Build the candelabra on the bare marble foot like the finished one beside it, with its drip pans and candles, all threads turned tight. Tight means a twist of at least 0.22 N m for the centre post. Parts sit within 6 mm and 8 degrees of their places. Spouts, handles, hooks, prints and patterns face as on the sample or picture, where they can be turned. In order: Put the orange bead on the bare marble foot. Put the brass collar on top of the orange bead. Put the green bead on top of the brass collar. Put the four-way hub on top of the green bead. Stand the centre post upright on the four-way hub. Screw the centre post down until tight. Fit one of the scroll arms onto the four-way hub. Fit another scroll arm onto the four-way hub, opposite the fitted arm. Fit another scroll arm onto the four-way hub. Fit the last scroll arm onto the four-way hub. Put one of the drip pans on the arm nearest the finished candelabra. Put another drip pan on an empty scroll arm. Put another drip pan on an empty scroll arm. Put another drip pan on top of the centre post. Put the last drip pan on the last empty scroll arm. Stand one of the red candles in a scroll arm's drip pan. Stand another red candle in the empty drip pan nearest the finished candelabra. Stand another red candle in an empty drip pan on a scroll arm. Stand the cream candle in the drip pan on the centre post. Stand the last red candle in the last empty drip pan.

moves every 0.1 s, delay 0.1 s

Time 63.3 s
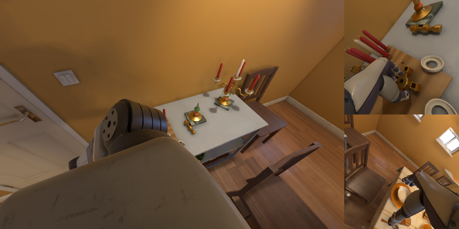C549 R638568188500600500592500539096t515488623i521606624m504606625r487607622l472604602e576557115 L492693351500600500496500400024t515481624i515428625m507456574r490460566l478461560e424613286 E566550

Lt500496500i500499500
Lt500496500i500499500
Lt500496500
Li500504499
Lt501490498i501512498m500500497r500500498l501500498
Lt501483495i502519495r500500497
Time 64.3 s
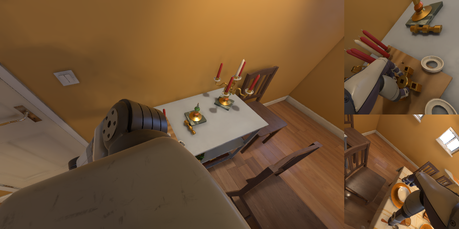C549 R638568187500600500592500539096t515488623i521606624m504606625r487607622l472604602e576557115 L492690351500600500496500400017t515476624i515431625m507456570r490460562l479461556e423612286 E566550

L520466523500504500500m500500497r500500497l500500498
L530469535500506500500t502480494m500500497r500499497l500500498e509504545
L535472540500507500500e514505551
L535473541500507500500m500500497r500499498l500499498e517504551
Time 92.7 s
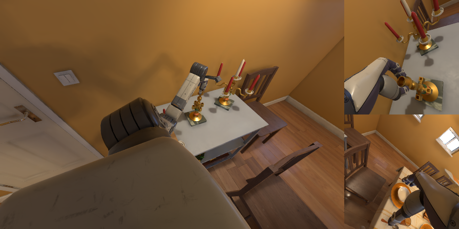C549 R638568188500600500592500540096t515488623i521606624m504606625r487607622l472604602e576557115 L549630415499600500436500423023t516472625i523434625m506435625r490460559l479460554e486617340 E566550

L500500501499555500500
L500500501499556500500t499492498r500499499l500499499e499470530
L500500501499556499500
L501500500499556499500
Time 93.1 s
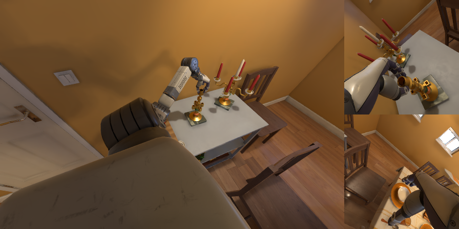C549 R638568187500600500592500539096t515488623i521606624m504606625r487607622l472604602e576557115 L549630415499600500401499487023t516472625i523434625m506435625r490459558l478459552e484606352 E566550

L501500500499556500500t498492498r499499499
L501500500499553500500
L501500501499546500500
L501501500499540500500
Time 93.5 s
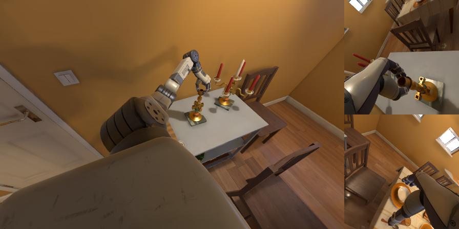C549 R638568187500600500592500539096t515488623i521606624m504606625r487607622l472604602e576557115 L549630415500600500417500556023t516473625i523434625m506435625r490458557l478459552e495588362 E566550

L500500500500530500500
L500500500500516501500
L500500500499506501500
hold
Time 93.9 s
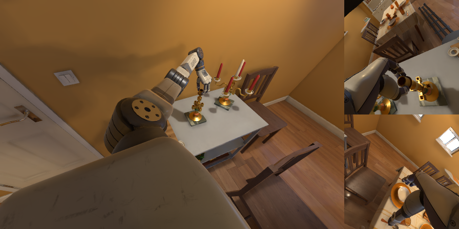C549 R638568188500600500592500539096t515488623i521606624m504606625r487607622l472604602e576557116 L549630415500600500440500580023t516472624i523434626m506435625r490458557l478459552e504577365 E566550

hold
hold
L501500499500497501500t498494498m500503499
L501500499500492500500t499498500i500501500m500501500
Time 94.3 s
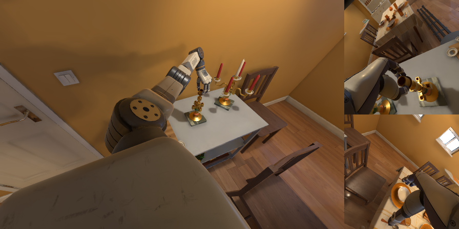C549 R638568188500600500592500539096t515488623i521606624m504606625r487607622l472604602e576557115 L549630415500600500441500581023t516472624i523434626m506435625r490458557l478459552e504577365 E566550

L500501500500480500500t500501500i500499500m500499500
L500500500500467500500t500502500i500496500m500496500
L499500500500457500500t500502500
L499500499500450500500e462550476
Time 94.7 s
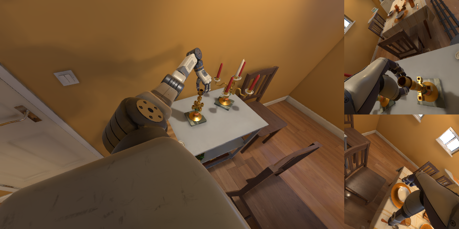C549 R638568187500600500592500539096t515488623i521606624m504606625r487607622l472604602e576557115 L549630415500600500419500558028t515475625i523432626m506432625r490458557l478459552e492591361 E566550

L500500499500445500500
L500500499500442500500r500500502l500501502
L500499500500442500500l501502503e485537468
L501499500500442500500r500501506l501503504
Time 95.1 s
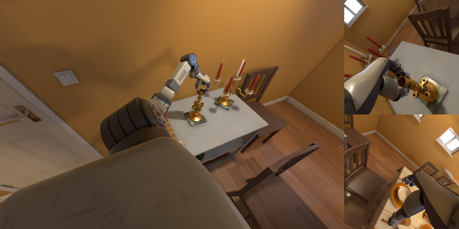C549 R638568187500600500592500539096t515488623i521606624m504606625r487607622l472604602e576557115 L548630415499600500401499488030t515476625i523430626m506431625r490458558l478459553e482608350 E566550

L501500499500442500500r500500504l501502503
L502500499501443500500r500499503l501501503e517522474
L502500499500443501500r500500502
L502499500500442501500r500500502
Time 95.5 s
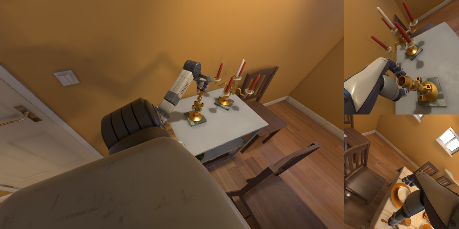C549 R638568187500600500592500539096t515488623i521606624m504606625r487607622l472604602e576557115 L548630415500600500438500421030t515476625i523430626m506431625r490458563l479462557e487618339 E566550

L502500500500442501500l500500501
L502500500500441501500r500501501
L502500500500442501500r500501501l500499501
L502499500500442501500
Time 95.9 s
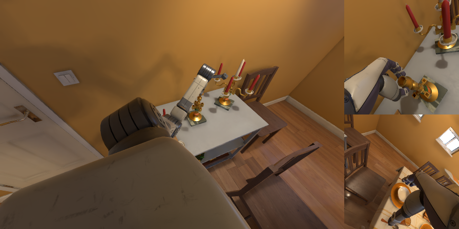C549 R638568187500600500592500539096t515488623i521606624m504606625r487607622l472604602e576557115 L548630415501600500511500401030t515476625i523430626m506431625r490459565l479462558e503618334 E566550

L502500499500442501500r500501501l500499501
L502499499499441501500
L502499499499449502500
L502498500499470502500
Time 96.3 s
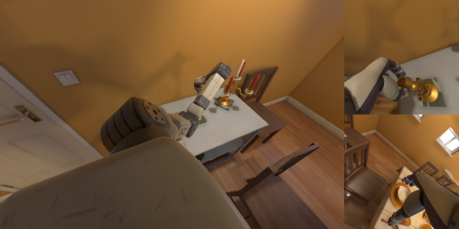C549 R638568188500600500592500539096t515488623i521606624m504606625r487607622l472604602e576557115 L548630415501600500578499437031t515476625i523430626m506431625r490460566l479461559e522607336 E566550

hold
L500499500500499500500
L500499499500500500500
hold
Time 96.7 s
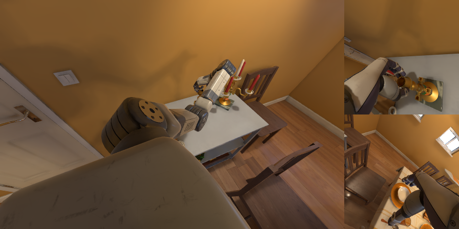C549 R638568188500600500592500540096t515488623i521606624m504606625r487607622l472604602e576557115 L549630415500600500588500452030t515476625i523430626m506431625r490460566l479461559e524604337 E566550

hold
hold
hold
L500500501
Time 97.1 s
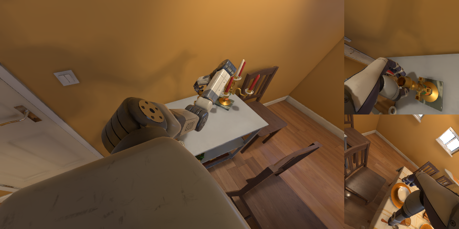C549 R638568187500600500592500539096t515488623i521606624m504606625r487607622l472604602e575557115 L549630415500600500588500452030t515476625i523430626m506431625r490460566l479461559e524604337 E566550

hold
hold
hold
Lt500494500i500505500m500505500e504500497
L500500500500502500500
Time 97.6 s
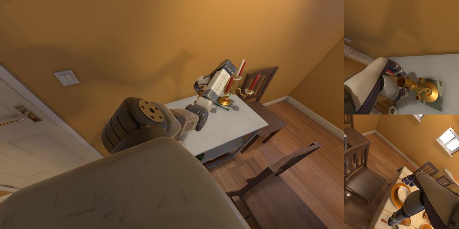C549 R638568187500600500592500539096t515488623i521606624m504606625r487607622l472604602e576557115 L549630415500600500587500452028t515475625i523431626m506432625r490460566l479461559e525604337 E566550

L501500499500504500500t500494500i500506500m500505500e504502493
L500500500500509500500t500498499i500501499m500501499e500506492
L500500500500526500500t500494498i500503499m500503499r500500499l500500499
L500501500500544500500t500491497i500504498m500504498r500500497l501500497
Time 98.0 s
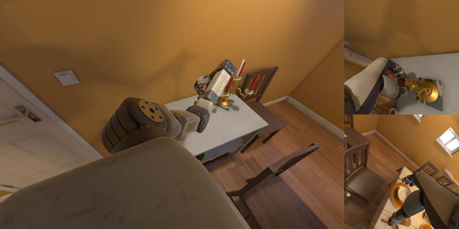C549 R638568188500600500592500539096t515488623i521606624m504606625r487607622l472604602e576557115 L549630415500600500583500444024t515473625i524434625m506433626r490460566l479461559e524607334 E566550

L499500499500555500500t499493499i500502500m500503499
L499500500500557499500t499493499m500504499r500500497
L499500500500558499500i499502500r500500497l500500498e451521501
L499500501500558500500t498492498i499503499l500500498e447513510
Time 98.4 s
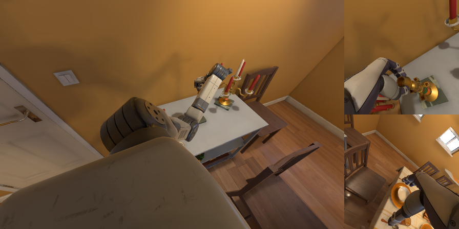C549 R638568188500600500592500540096t515488623i521606624m504606625r487607622l472604602e576557116 L549630415500600499525499403023t516472625i524435625m506434626r490460563l479461556e508618331 E566550

L499500501500558500500r500500497l500500498
L499500501500558499500r500499498l500499498
L499500501500558499500r500499498
L499500501499559499500
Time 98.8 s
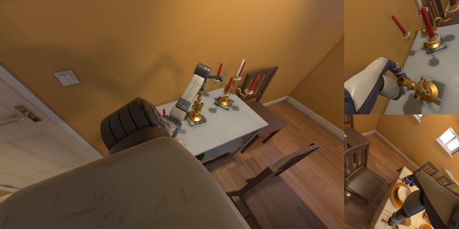C549 R638568188500600500592500540096t515488623i521606624m504606625r487607622l472604602e576557116 L549630415499600500450499413023t516473625i523436625m506434626r490460559l478460554e491618337 E566550

L499500502499558499500r500499499l500499499
L499500502499558499500
L500500502499558499500e499467533
L500500502499558499500t497491498i500502500r500499499
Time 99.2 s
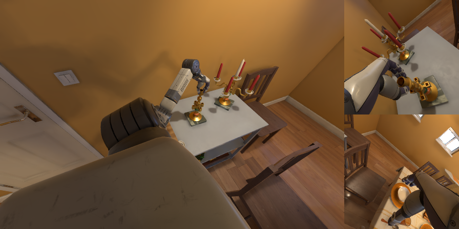C549 R638568188500600500592500539096t515488623i521606624m504606625r487607622l472604602e576557116 L549630415499600500403499474023t516473625i523436625m506434625r490459558l478459553e485609349 E566550

L501500502499558499500
L501500502499557499500
L501500502499550499500
L501500502499541500500
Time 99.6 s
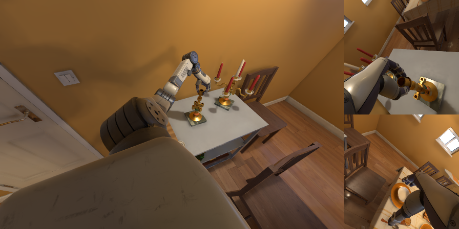C549 R638568187500600500592500539096t515488623i521606624m504606625r487607622l472604602e576557115 L549630415500600501413499548023t516473625i524435625m506435625r490458558l478459553e494591361 E566550

L501500501499536500500
L500499500499526500500
hold
L501500500500503501500
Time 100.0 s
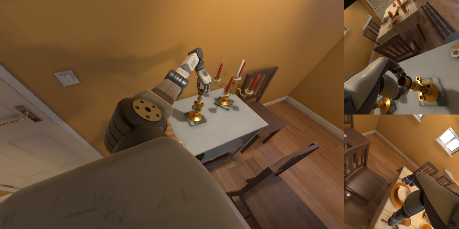C549 R638568188500600500592500539096t515488623i521606624m504606625r487607622l472604602e576557116 L549630415500600500440500580023t515472625i524434626m506435625r490458558l478459553e504577365 E566550

hold
hold
L501500500499497500500t498495498i500503499m500502499
L501500500499492500500t500499500i500501500m500501500
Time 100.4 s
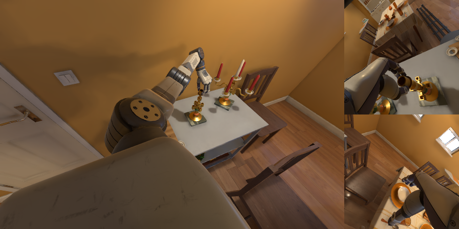C549 R638568188500600500592500539096t515488623i521606624m504606625r487607622l472604602e576557115 L549630415500600500441500581023t515472625i524434626m506435625r490458558l478459553e505577365 E566550

L501500500500480500500t500501500i500498500m500498500
L500500500500468500500t500503500i500496500m500496500
L499500499500459500500t500503500i500496500m500496500
L499500499500452500500e465549476
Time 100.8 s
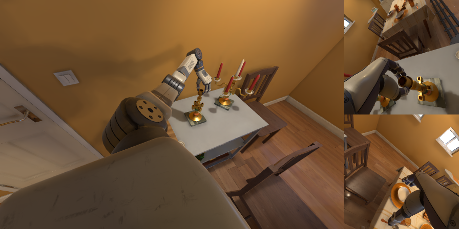C549 R638568187500600500592500540096t515488623i521606624m504606625r487607622l472604602e575557115 L549631415500600500419500559028t515476625i524432626m506432625r490458558l478459553e493591361 E566550

L500500499500446500500
L500499500500443500500r500500502l500500502
L500499500500442500500t500499500r500501504e485538468
L500500500500442500500i499501500l501502503
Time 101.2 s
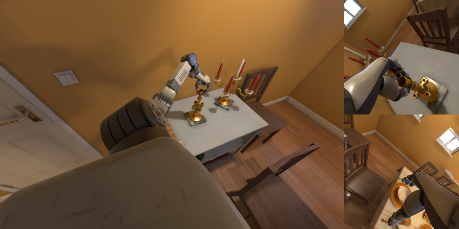C549 R638568187500600500592500539096t515488623i521606624m504606625r487607622l472604602e576557115 L549630415499600500402499481031t515477625i524430626m506431625r490458560l478459554e483608350 E566550

L501500499500442500500l501502503
L501500499500442500500r500500502l500500503e517523472
L502499500500442500500r500500502l500500503
L502500500500442500500
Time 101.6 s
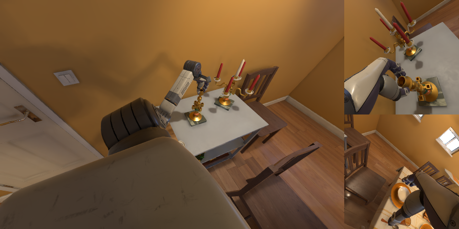C549 R638568187500600500592500539096t515488623i521606624m504606625r487607622l472604602e576557115 L548631415500600499444500417030t515476625i523431626m506431625r490459563l478460558e488618338 E566550

L502499500500442501500r500500502
L502500499500441501500r500500502l500500501
L502499500500441502500
L502500500500442502500r500501501
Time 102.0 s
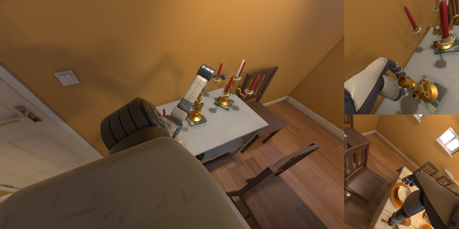C549 R638568188500600500592500539096t515488623i521606624m504606625r487607622l472604602e576557115 L548630415501600500509500400030t515476625i523431626m506431625r490459565l478461559e504618333 E566550

L502499500500442502500r500501501
L502499500500443501500t500499499
L502498499499449501500
L502499499499468501500
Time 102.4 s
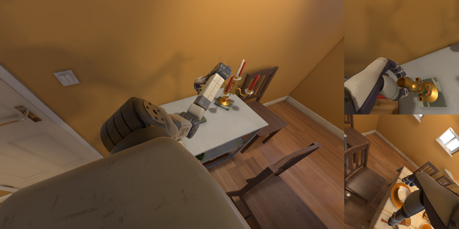C549 R638568188500600500592500539096t515488623i521606624m504606625r487607622l472604602e575557115 L548631415501600500576500435030t515476625i523431626m506431625r490460566l478460559e522607335 E566550

L501499500500487501500
hold
hold
hold
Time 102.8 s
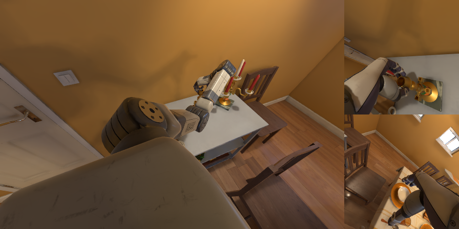C549 R638568188500600500592500540096t515488623i521606624m504606625r487607622l472604602e576557115 L549630415500600500587500451029t515475624i523431626m506431625r490460566l478460559e525604336 E566550

hold
L501500500499501500500t500496500i500506500m500505500
L500500500499502500500
L500500500500504500500i500507500m500505500
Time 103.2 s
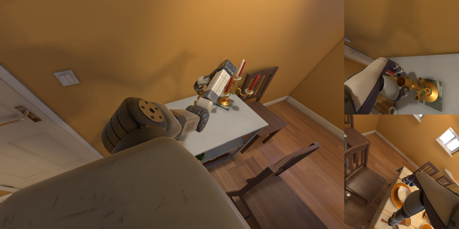C549 R638568187500600500592500539096t515488623i521606624m504606625r487607622l472604602e575557115 L549630415500600500587500451025t516474624i523434626m506433626r490460566l478460559e525604336 E566550

L500500500500509500500t500499500i500502499m500502499
L500500499500526500500t500494498i500503498m500503498r500499498l501500499e479520494
L500501500500544500500r500500497l501500497
L500501499500555500500t499495499i500503499m500502499
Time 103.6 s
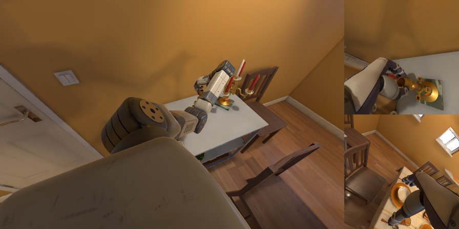C549 R638568187500600500592500539096t515488623i521606624m504606625r487607622l472604602e575557115 L549630415500600500573500432023t517473624i524436625m506434625r490460565l479460559e518611334 E566550

L499500499500557499500r500500497
L499500500500558499500t498494499r500500497l500500498
L499500500500558500500m500503499l500500498e451512506
L499500501500558500500r500500497l500500498
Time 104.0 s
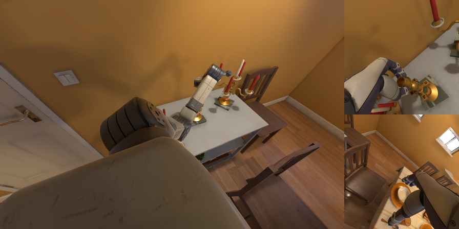C549 R638568188500600500592500539096t515488623i521606624m504606625r487607622l472604602e576557115 L549631415500600499505500400023t517473624i524436625m506434625r491460561l479460556e500619334 E566550

L499500501500558499500l500499498
L499500501500558499500r499499498l500499498
L499500501500558499500
L499500502499557499500
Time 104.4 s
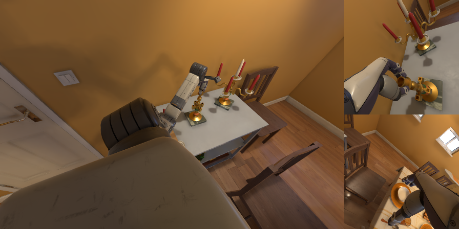C549 R638568188500600500592500540096t515488623i521606624m504606625r487607622l472604602e576557116 L549630415499600500433499425023t517473624i524436625m506434625r490460559l479459553e486616341 E566550

L499500502499558499500r500499499e491473530
L500500502499557499500
L500500502499558499500
L500500502499557499500
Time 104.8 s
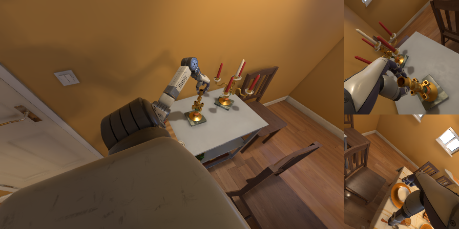C549 R638568188500600500592500539096t515488623i521606624m504606625r487607622l472604602e576557116 L549631415499600500400499493023t517473624i524436625m506435625r490459558l478459553e484604353 E566550

L500500502499557499500
L501500502499550499500
L501500502499542500500
L501500501499535500500t497493498m500501500r500499499l500499499
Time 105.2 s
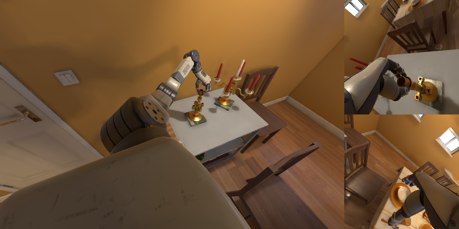C549 R638568188500600500592500539096t515488623i521606624m504606625r487607622l472604602e576557115 L549631415500600500420500561023t516473624i524436625m506435625r490459558l478459553e497586363 E566550

L500499500500525500500
L500499500500513500500
hold
hold
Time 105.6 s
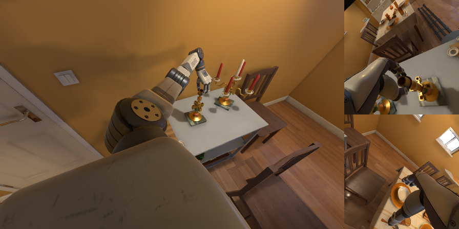C549 R638568188500600500592500539096t515488623i521606624m504606625r487607622l472604602e576557115 L549631415500600500441500581023t515473624i524435625m506435625r490458557l478458552e504576365 E566550

Lt499496499i499504499r500500501
L501500500500499500500t499497500i499502500m500501500
L501500500500497500500t500499500i500501500m500501500r499500500
L500500500500491500500t500501500i500498500m500498500r500500499
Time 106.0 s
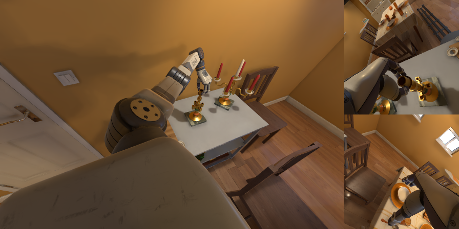C549 R638568188500600500592500539096t515488623i521606624m504606625r487607622l472604602e576557115 L549630415500600500440500580024t515474624i524434626m506435625r490458558l478458552e504577365 E566550

L500500500500478500500t500502500i500497500m500497500
L500501500500466500500
L499500500500457500500
L499499500500450500500e464547476
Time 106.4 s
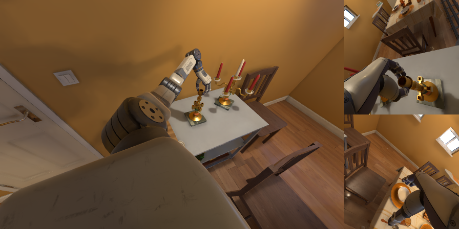C549 R638568187500600500592500540096t515488623i521606624m504606625r487607622l472604602e576557115 L549631415500600500414500550029t515476624i524432626m506432625r490458557l478458552e491592361 E566550

L499499499500445500500
L500500499500443500500t500499500i500499500m500499500r500501502l500501501
L501500499500442500500r500503503
L501500499500442499500r500501506l501502505e496532469
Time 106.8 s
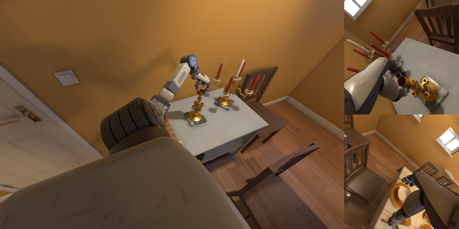C549 R638568188500600500592500539096t515488623i521606624m504606625r487607622l472604602e576557115 L549631415499600500403499477029t515475624i524431626m506431625r490459558l478459552e481608350 E566550

L501500500500442499500t500501500l501501505
L501500500500443500500
L502500500500442501500r500500502l500501502
L502500499500442501500i499500500r500500502l500500502
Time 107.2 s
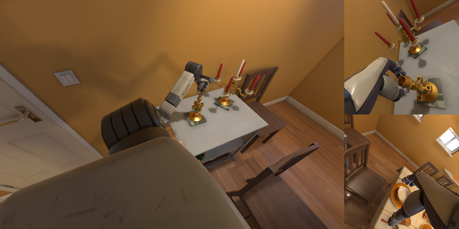C549 R638568187500600500592500539096t515488623i521606624m504606625r487607622l472604602e576557115 L548631415500600499455500411030t515476624i524431626m506431625r490460564l479461558e486617340 E566550

L502499499500442501500r500500502
L502499500500443501500r500500502l500500502
L502500500500442501500
L502500500500443501500
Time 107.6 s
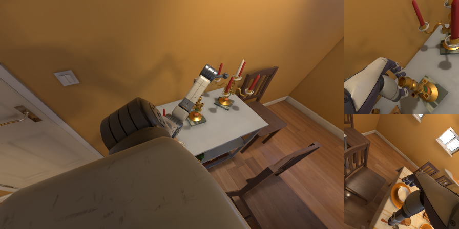C549 R638568188500600500592500539096t515488623i521606624m504606625r487607622l472604602e576557115 L548631415501600500521500402030t515476624i523431626m506431625r490460566l478461560e503618335 E566550

L502500499499442501500
L502499499499442501500
L502499499499452502500t500499500
L502498499500472502500
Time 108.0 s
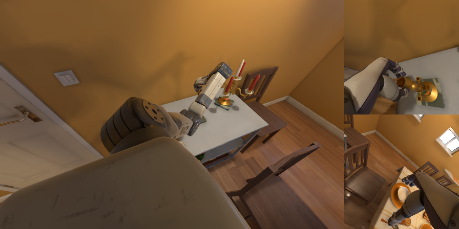C549 R638568188500600500592500539096t515488623i521606624m504606625r487607622l472604602e575557115 L548631415501600500582499442030t515476624i523431626m506431625r490460566l478461560e521607336 E566550

hold
hold
hold
hold
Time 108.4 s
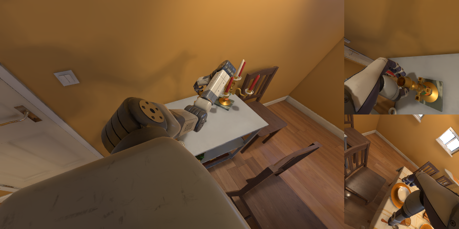C549 R638568188500600500592500540096t515488623i521606624m504606625r487607622l472604602e576557115 L549631415500600500586500450030t515476624i523431626m506431625r490460566l478461560e523605337 E566550

hold
Lt500495500i500506500m500505500
L500500501500501500500
L500500500500504500500t500495500i500506500m500505500
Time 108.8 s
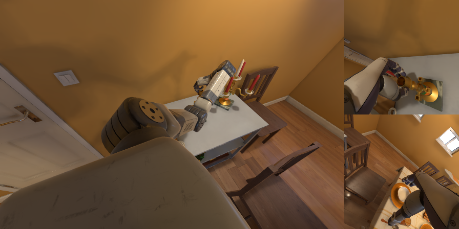C549 R638568187500600500592500539096t515488623i521606624m504606625r487607622l472604602e575557115 L549631415500600500586501449025t515473625i523434626m506433626r490460566l478461560e523605337 E566550

L500500500500509500500t500498499i500502499m500501499
L500501500499526500500t501493498i500503499m500502499r500500498l501500498
L500501500499544500500t500492498m500503499r500500497
L500500500500555500500i499504499m500504499l501500497e454531493
